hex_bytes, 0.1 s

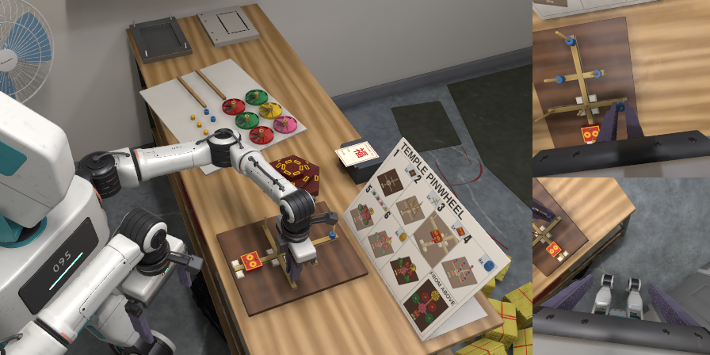R -206 924 511, 0 100 0, -44 0 -90, 128. L 63 1090 701, 0 100 0, 37 0 -93, 16. Base. Camera 1160, 0 73 69, 100 0 0

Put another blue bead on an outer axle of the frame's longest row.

8008008008008008000007FD80B87B800800800FFF800800800
